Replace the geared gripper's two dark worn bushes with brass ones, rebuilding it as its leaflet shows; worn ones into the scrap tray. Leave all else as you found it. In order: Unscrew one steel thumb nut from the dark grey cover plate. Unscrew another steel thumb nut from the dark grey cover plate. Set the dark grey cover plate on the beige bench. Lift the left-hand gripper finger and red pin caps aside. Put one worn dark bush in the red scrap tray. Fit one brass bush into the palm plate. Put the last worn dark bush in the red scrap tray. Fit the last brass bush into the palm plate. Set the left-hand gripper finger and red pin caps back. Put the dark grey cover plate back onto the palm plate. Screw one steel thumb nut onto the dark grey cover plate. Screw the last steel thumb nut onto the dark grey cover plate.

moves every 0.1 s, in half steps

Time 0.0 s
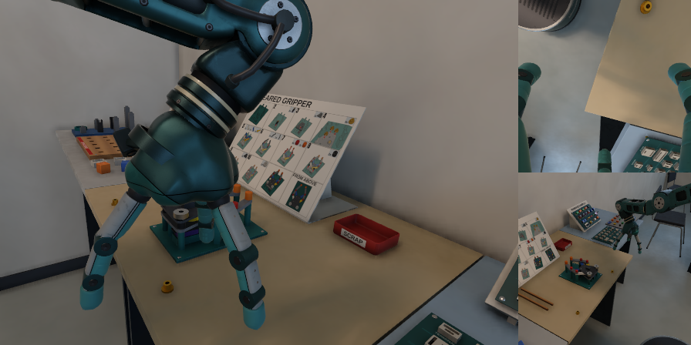C518 R485551315500600500590500543148t500416653i573542653m427542653e442469306

hold
R500494500e500494500
R500482500e500482500
R500472500e500470500
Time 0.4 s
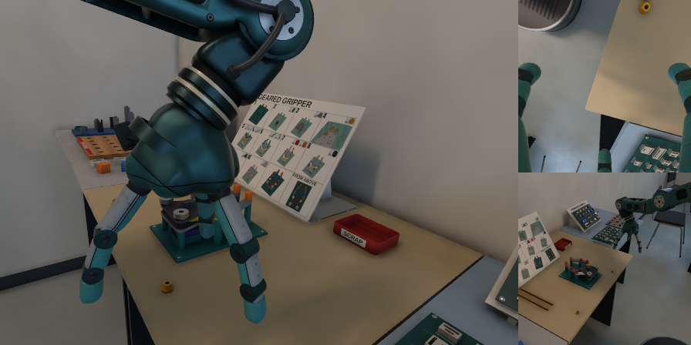C518 R485549315500600500590500543148t500416653i573542653m427542653e442467306

R500472500e500470500
R500482500e500482500
Re500494500
hold
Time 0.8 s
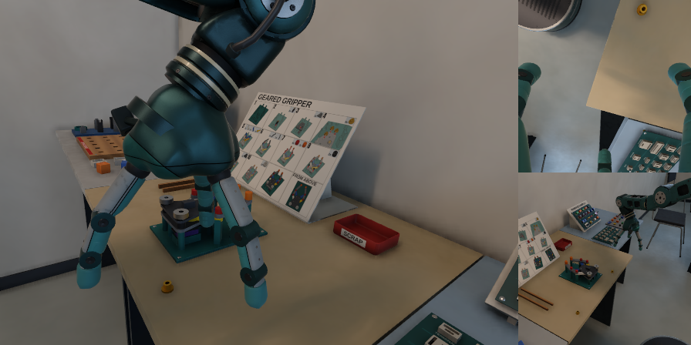C518 R485546315500600500590500543148t500416653i573542653m427542653e442463306

R500500500
hold
Rt500501500i499500500m501500500
R499502504501494498500t500507500i494497500m506497500
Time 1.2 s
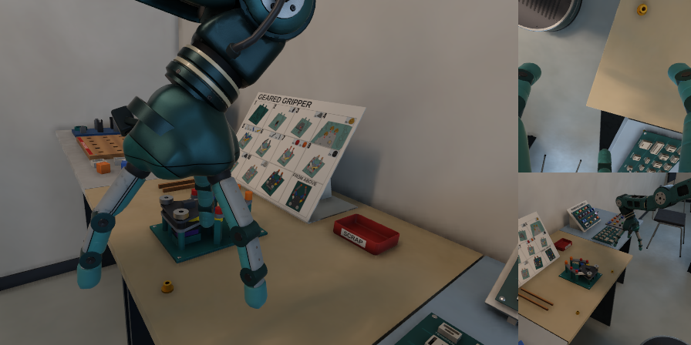C518 R485546315500600500590500543148t500417653i572542653m428542653e442464306

R499506512502484497500t500512500i490494500m510494500
R498510518503474495500t500511500i490495500m510495500
R497514522505468496500t500508500i491495500m509495500
R496514524505464496500t500505500i491495500m509495500
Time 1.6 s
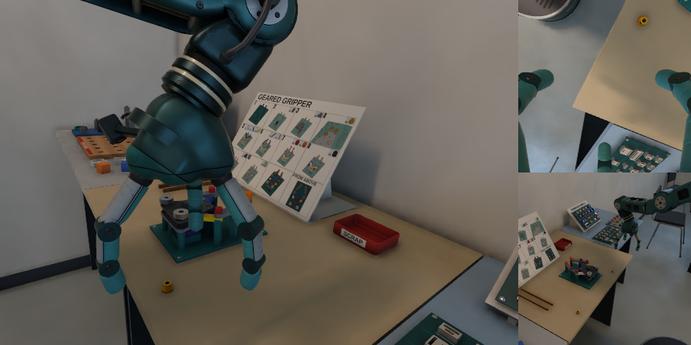C518 R485548319502600504580496560121t500431653i559534653m441534653e439467308

R493512524503464495500t500505500i491495500m509495500
R492512523503462495500t500506500i491495500m509495500
R489510519503462495500t500507500i491495500m509495500
R488508518502464497500t500508500i490494500m510494500
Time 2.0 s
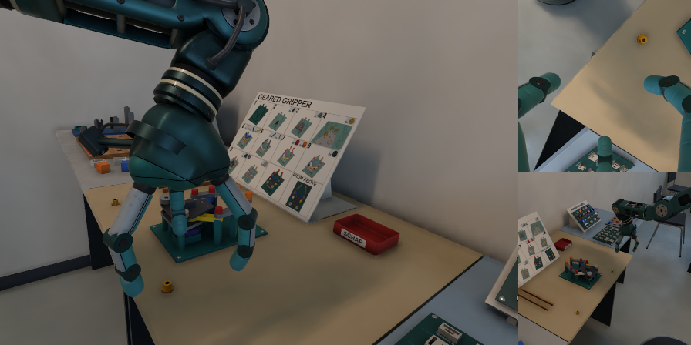C518 R483550323504600507560492579099t500439653i548528653m452528653e433473310

R486508517501464498500t500508500i490494500m510494500
R486506517499462497500t500508500i490494500m510494500
R484506513499462497500t500508500i490494500m510494500
R482504512498464499500t500508500i489494500m511494500
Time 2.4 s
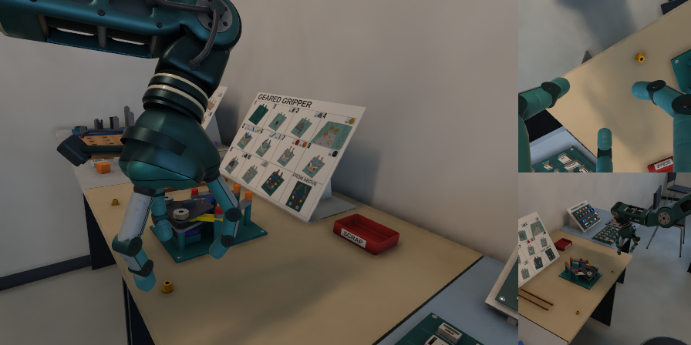C518 R480551327504600508536491593073t500449653i536521653m464521653e426479311

R481502511496464499500t500510500i489494500m511494500
R479502510496462499500t500512500i489493500m511493500
R479502505494462501500t500513500i495497500m505497500
R478500504494464501500t500513499i495497499m505497499
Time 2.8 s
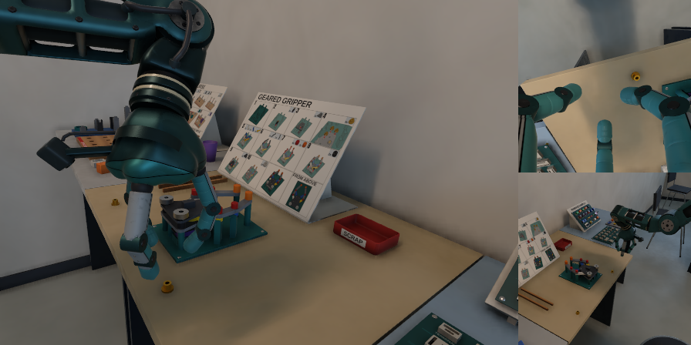C518 R476552328502600506513494599048t500462653i525515653m475515653e420483312

R479498503493464500500t500513499
R480498501493468500500t500507497i488493495m513493495
R483496500494474501500t500499500i499500500m501500500
R487498501496484502500t500501500i500500501m500500501
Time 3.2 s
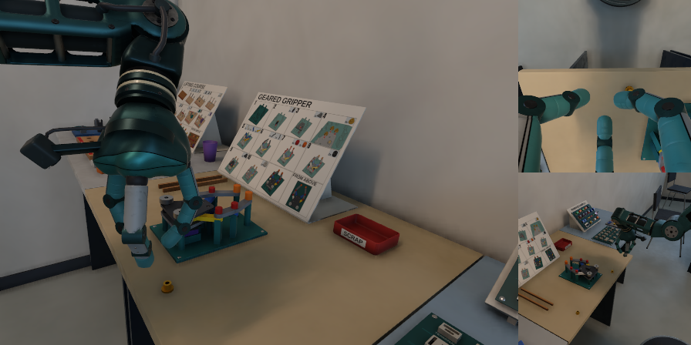C518 R472551328500600501490499599029t500472651i518510650m482510650e414487311

R496500499497492501500t500517494i483490491m517490491
R500500500t500501501i502501501m498501501
Rt500497502
hold
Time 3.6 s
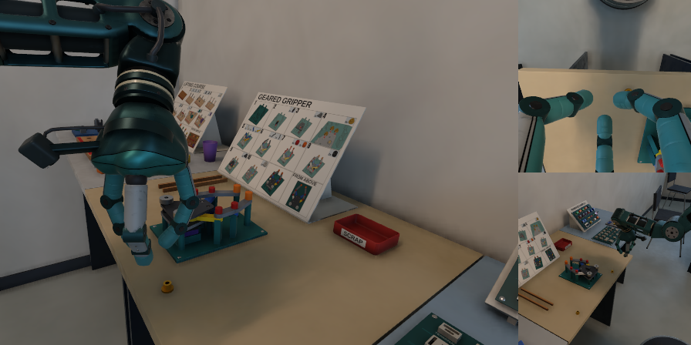C518 R471551328500600500486500599026t500476651i517510651m483510651e413488311

B502500506
B508500519
B515500536
R502502504 B521501551
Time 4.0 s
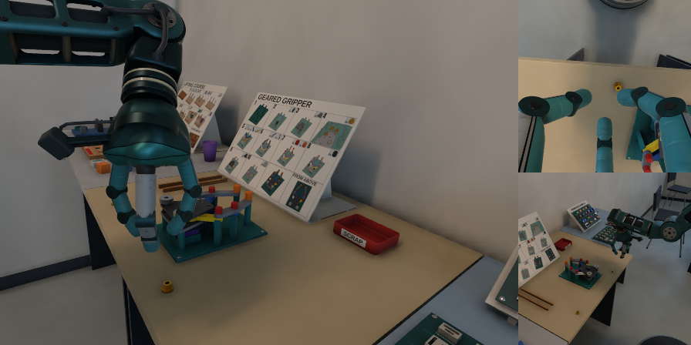C518 R471551337500600500479500598034t500474652i522513652m479512652e414488315

B525501562
R501502506 B528502569
B529502571
B528502568
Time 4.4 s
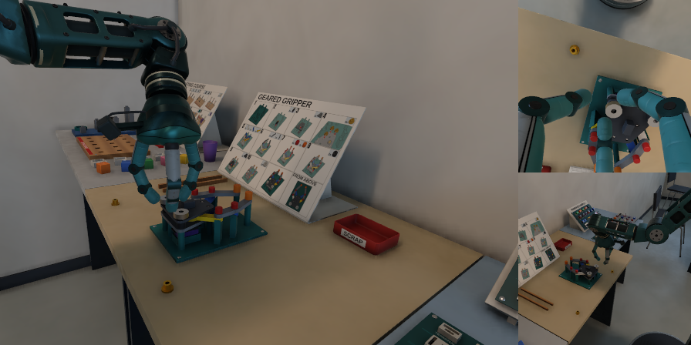C518 R467551366500600500460500592034t500474652i522513652m478512652e415488332

B525501559
B521501548
B515501534
B507500518
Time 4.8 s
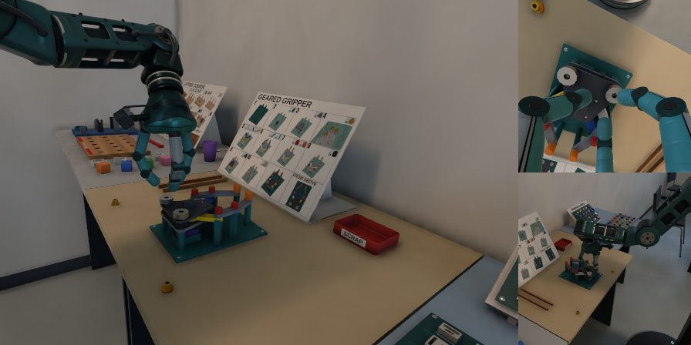C518 R462551384500600500449500586034t500474652i522513652m478512652e414488345

R501498496
hold
hold
hold
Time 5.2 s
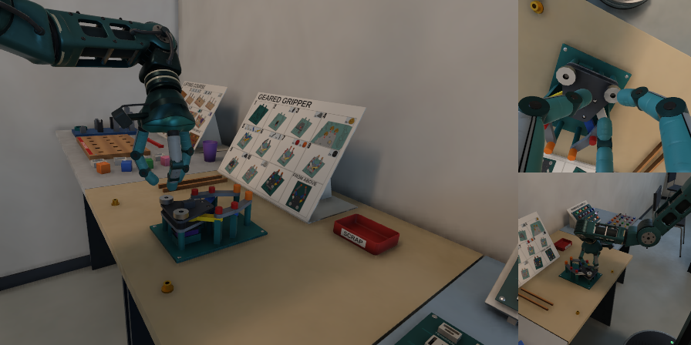C518 R461551383500600500448500586034t500474652i522513652m478512652e414488345

hold
hold
hold
hold
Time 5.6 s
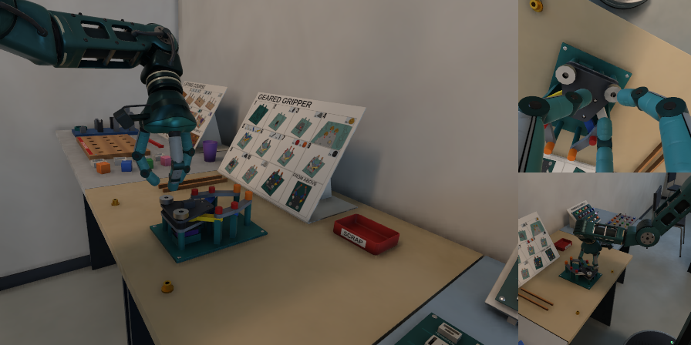C518 R462551384500600500449500586034t500474652i522513652m478512652e414488345

R496506502501502498500
R493516507501504498500
R489528512501508498500
R490532515503508499500
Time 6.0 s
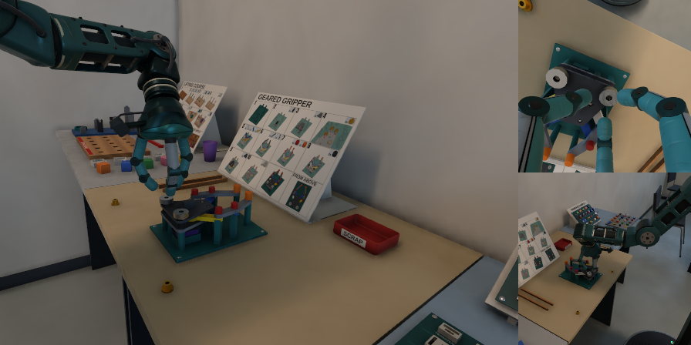C518 R460555385501600501452500588034t500474652i522513652m478512653e414487346

R492530509503506499500
R496524502500508500500
R498514499500540500500
R502504501502578501500
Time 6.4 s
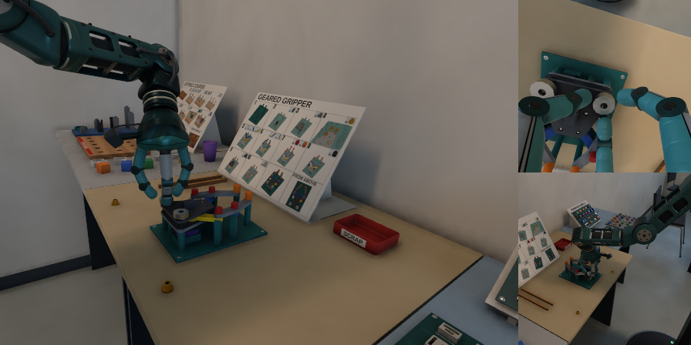C518 R459560386502600502471499596034t500474652i522513652m478512653e416485349

R502500501502596501500
R502498501502600501500
R501498498501600503500
R501498498501594503500
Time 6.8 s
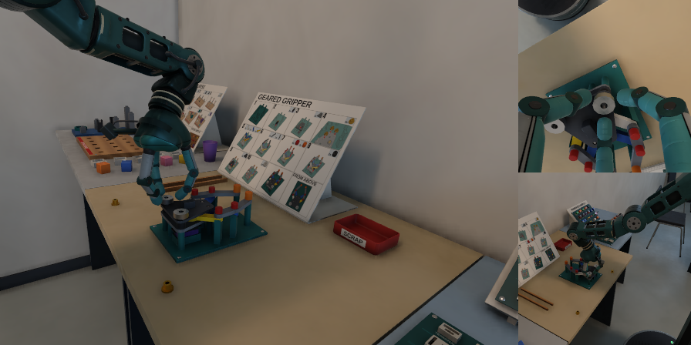C518 R459560386502600501534498594034t500474652i522513653m478512653e426476354

R501504498501570503500
R499510497502544501500
R500508500500520500500
R500504500500506500500
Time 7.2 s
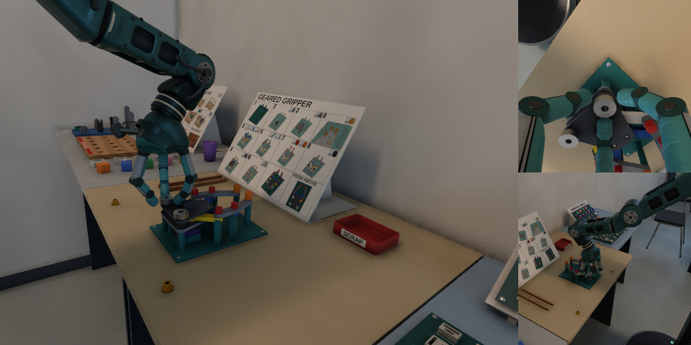C518 R459561386501600501566498575034t500474652i522513653m479512652e431472355

R500500500
hold
hold
R501500498500498500500t500502500i498499500m502499500
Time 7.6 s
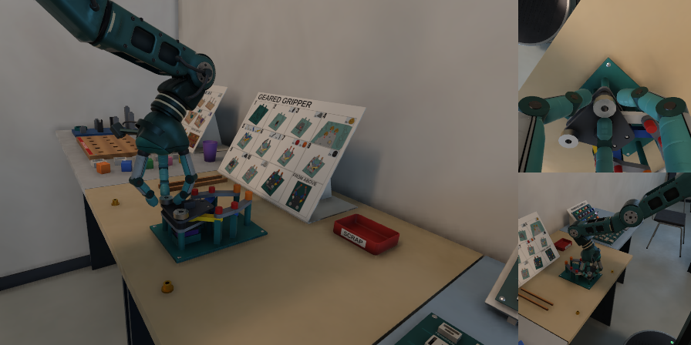C518 R459561386501600501566498575034t500475652i522513653m479512652e431472355

R501500498500496500500t500504500i496497500m504498500
R500500500500496500500t500504500m504498500
R500500500500496500500t500504500i495497500m504498500
R500500500500496500500t500504500i495497500m504497500
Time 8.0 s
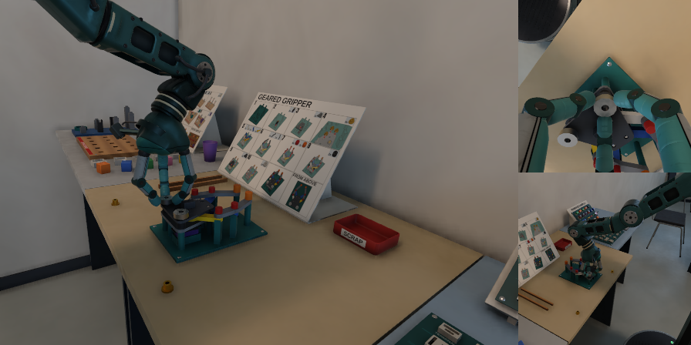C518 R459561386501600501563498577024t500480652i518510653m482510653e431473355

R500500500500488500500t500504501i499500500m500500499
R500500500500456500500t500501500i497498499m502499499
R500500500498422499500t500506497i490494495m510495495
R499500502498404499500t500511494i483490491m517490492
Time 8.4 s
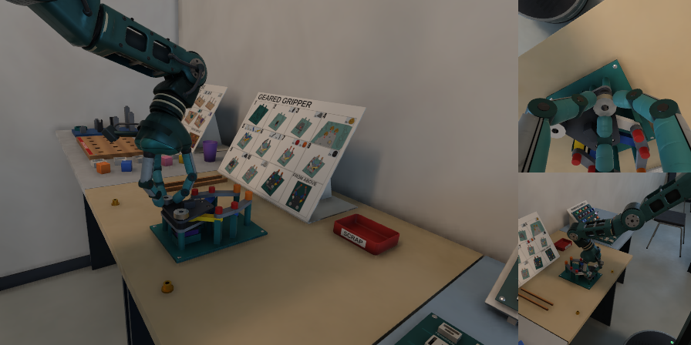C518 R459561386501600502529498596022t500481653i517510653m483510652e427474355

R499500502499400497500t500515492i479488487m520489489
R500498500499400497500i480489488
R498498499499400497500
R498500499499400497500
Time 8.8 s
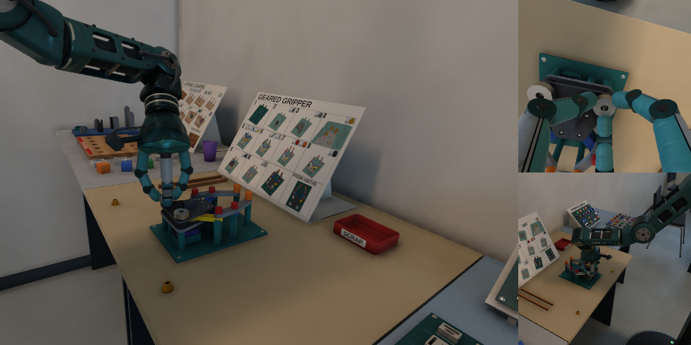C518 R459561386501600502466498594021t500481652i516509652m484509652e417484349

R498500499499400497500i481489489
R500500500498398496500
R500500500498398496500
R498498499498400499500
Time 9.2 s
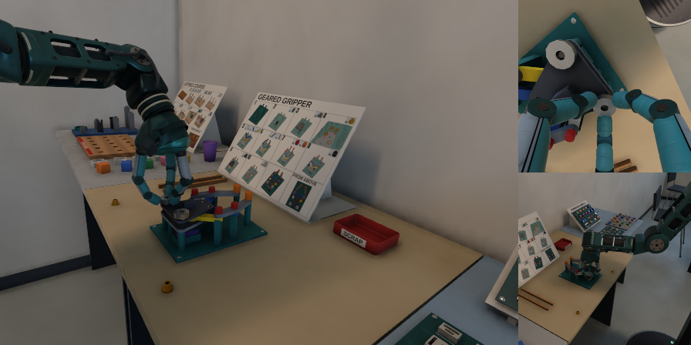C518 R459561386501600501408501538021t500481652i516509652m484509652e408492339

R498498499498400499500
R498500499499400497500
R498500499501400498500
R498498499501402498500
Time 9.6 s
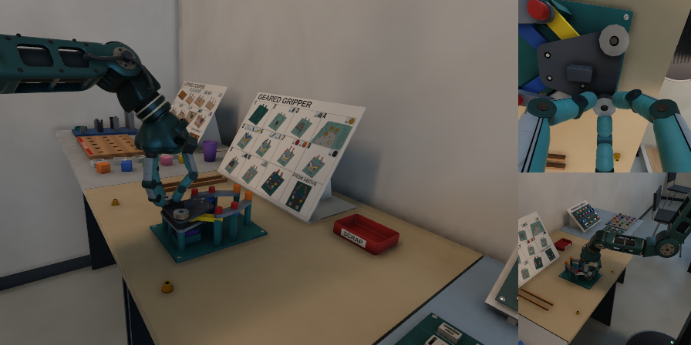C518 R459561386501600501406501467021t500481652i516509652m484509652e403497328

R500498500501408498500
R500498500501440498500
hold
R500500500500496500500
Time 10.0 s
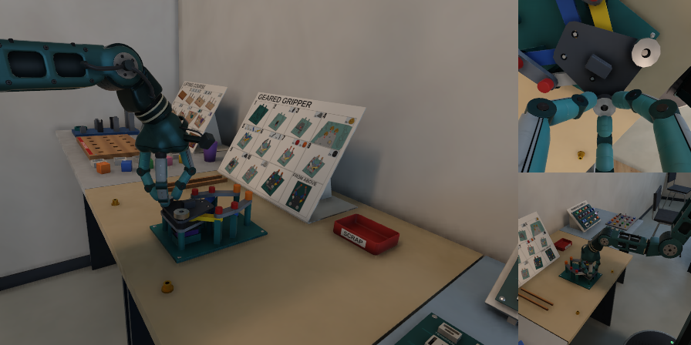C518 R459561386501600502423502436021t500481652i516509652m484509652e402498324

hold
hold
R500498500t500512494i485491491m515491492
R500496500500502500500t500505498i494496497m506497497
R500494500t500499500i501500500m499500500
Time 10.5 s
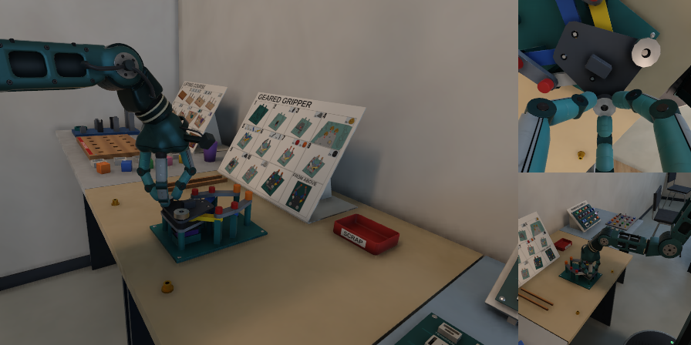C518 R459561386501600501423502437021t500481652i517510653m484509652e402498324

R498492499500508500500t500499500
R498494499500542500500t500498500i501501500m499501500
R498496499501576503500t500498500i501501500m499501500
R499500502502596501500t500497500i503502500m497501500
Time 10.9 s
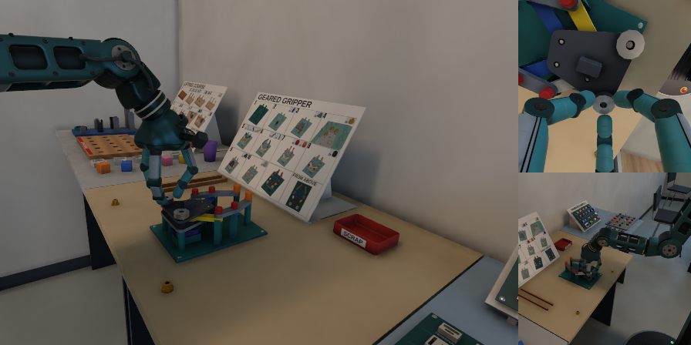C518 R459559386501600501408501461026t500478652i518510653m482510652e402498326

R501500503502604501500i503502500m497502500
R501500503502608501500
R502500501499608502500
R500500500499608502500
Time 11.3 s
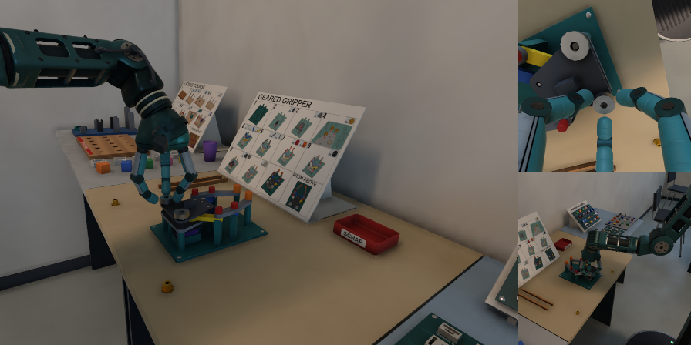C518 R459560386501600502407500536031t500476652i521512653m479512652e406494336

R499498502501608503500
R499500502501608503500
R500500500501608503500
R500500500501608503500
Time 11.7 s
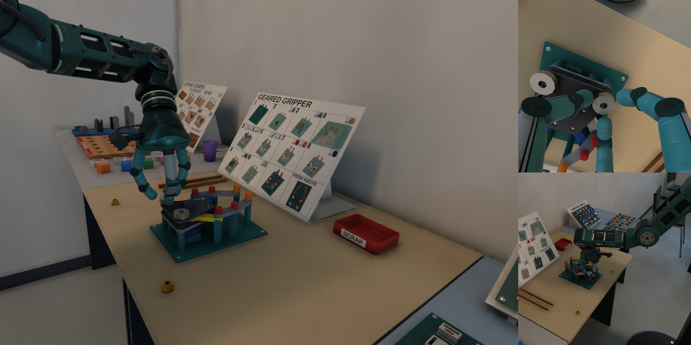C518 R459560386502600502460499591032t500476652i521512653m479512652e415486348

R503498499501608503500
R502498501501606503500
R501498498502606504500
R501500498502608504500
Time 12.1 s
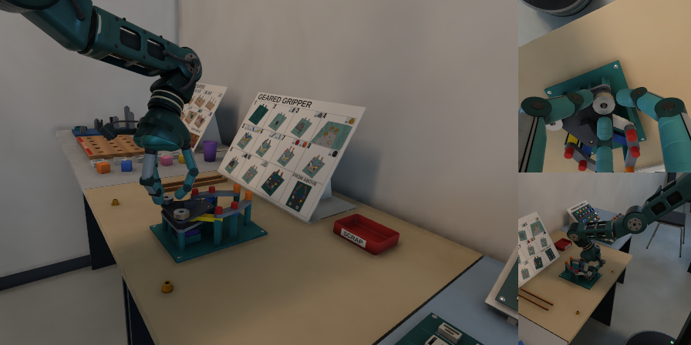C518 R459559386502600502536498593032t500476652i521512653m479512652e426476354

R501500498502608501500
R500498500502608501500
R500500500503606502500
R501500498503606502500
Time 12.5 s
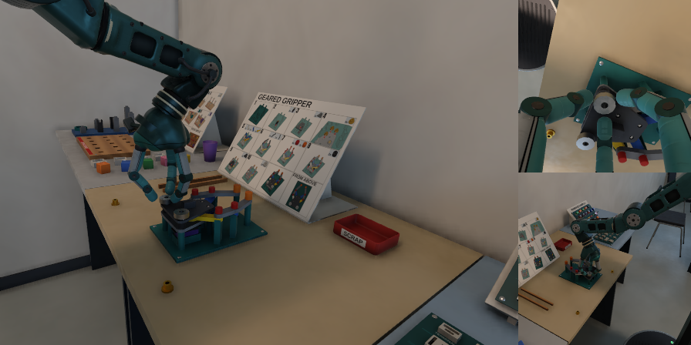C518 R459559386502600501591498540032t500476652i521512653m479512652e431477350

R501500498503608502500
R499500497503608502500
R498502499502606501500
R498502499502606501500
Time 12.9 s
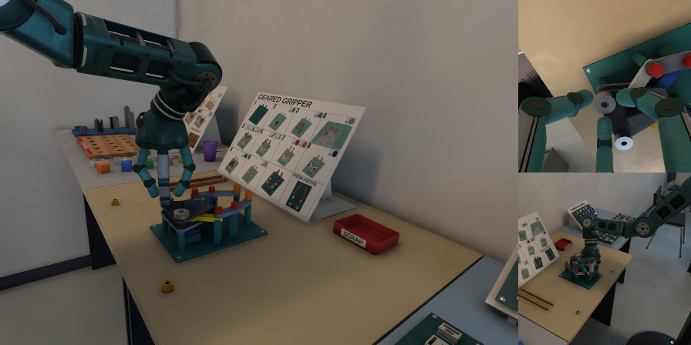C518 R459559386502600501593499464032t500476652i521512653m479512652e425486338

R500500500503608502500
R500500500503608502500
R498500499502606501500
R499502497502606501500
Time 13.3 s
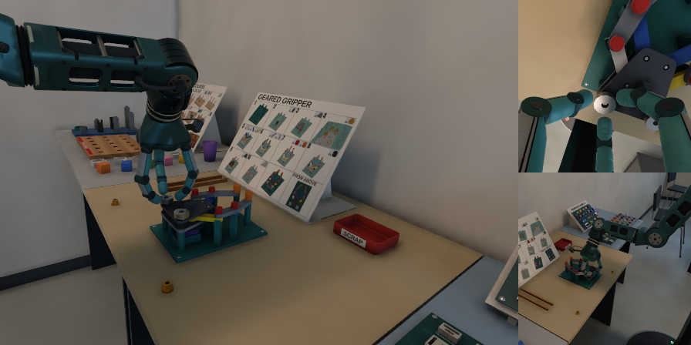C518 R459559386501600501541501409032t500476652i521512653m479512652e414494329

R498502499502606501500
R498500499502606501500
R499500502500602500500
R499502502501580498500
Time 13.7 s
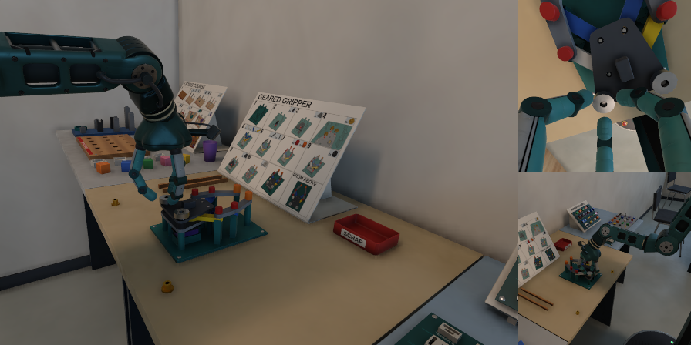C518 R459559386500600501466501406032t500476652i521512653m479512652e405497324

R501506503501552498500
R500508500500526500500
R500504500500510500500
hold
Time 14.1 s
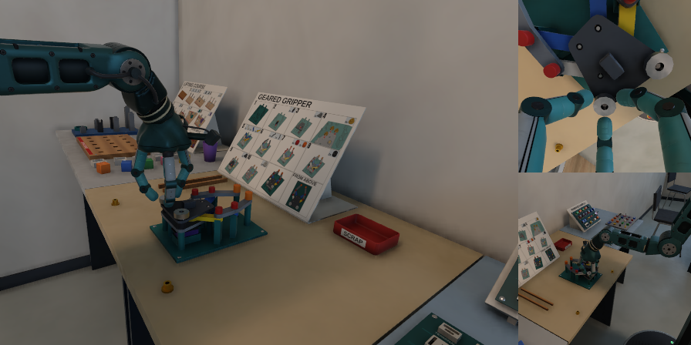C518 R459560386501600502443502418032t500476652i521512653m479512652e403498323

hold
R498500499500498500500t500504500i496498500m503498500
R498502499498496499500t500505500i495497500m504498500
R500502500498496499500t500505500i495497500m504498500
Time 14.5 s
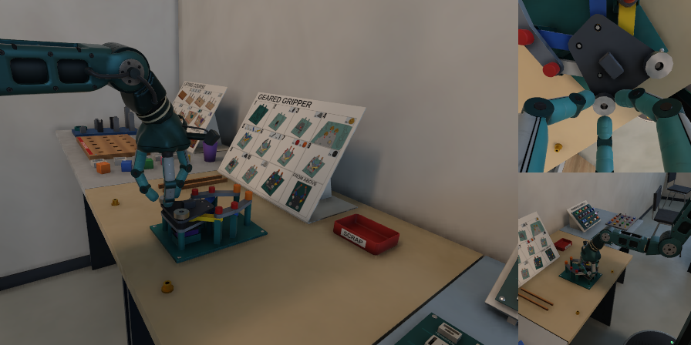C518 R459561386502600501444502417026t500479653i518511653m481511652e403498323

R500500500500496500500t500499500i495497500m504498500
R500500500500496500500t500501500i498499499m501500500
R500500500500490500500t500507497i491495495m507496496
R500500500500458500500t500513494i485491491m514492492
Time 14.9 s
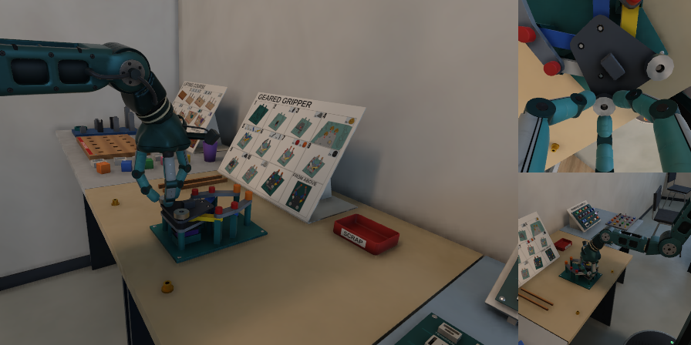C518 R459561386502600501448502414023t500480653i517510653m483510652e403498323

R500500500497426501500t500517492i480488488m518489489
R500500500498404499500t500516493
R500500500498396499500i481489489
R500498500500392500500
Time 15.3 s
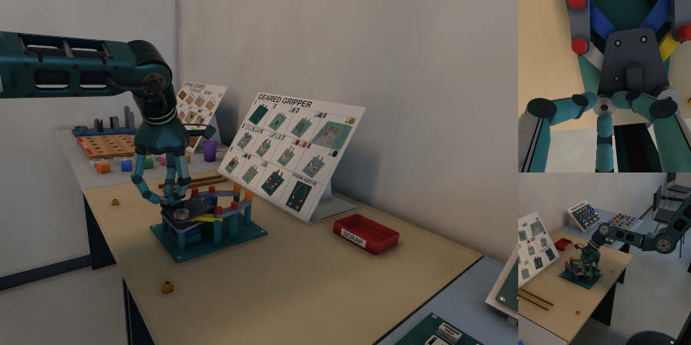C518 R459561386502600501509500400020t500481652i516509652m484509651e409496326

R500498500498390499500
R500500500498390499500
R500500500497390501500
R500498500497392501500
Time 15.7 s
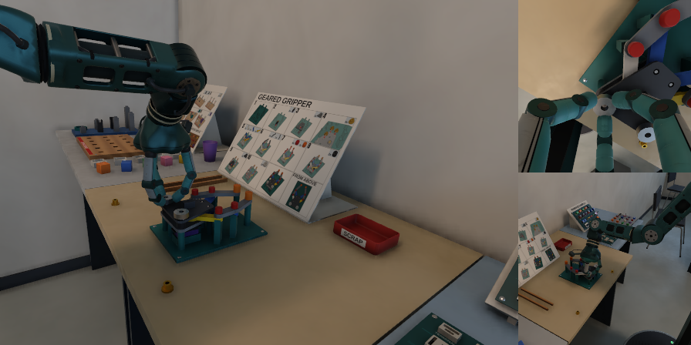C518 R459561386502600501571499429020t500481652i516509652m484509651e421490334

R500498500497392501500
R500498500498392499500
R500498500498392499500
R500498500498390499500
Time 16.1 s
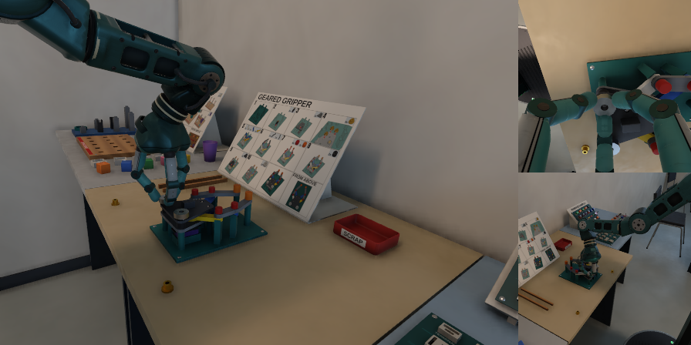C518 R459561386502600502600498501020t500481652i516509652m484509651e430480345

R500498500497390498500
R500498500497392498500
R500498500497392498500
R500500500498392499500
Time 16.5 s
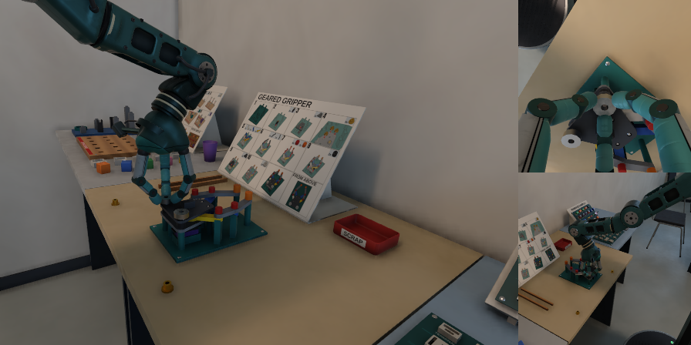C518 R459561386502600501562498579020t500481652i516509652m484509651e430473355

R498500499498392499500
R498498499498392499500
R498500499498390496500
R498500499498390496500
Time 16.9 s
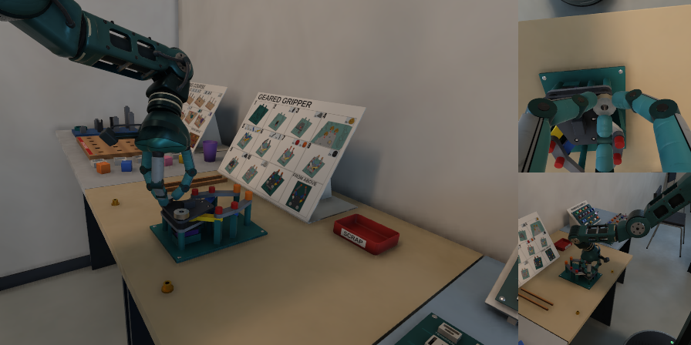C518 R459561386501600501487499599020t500481652i516509652m484509651e420481352

R498500499499392497500
R498500499498392499500
R498500499499390497500
R498500499499390497500
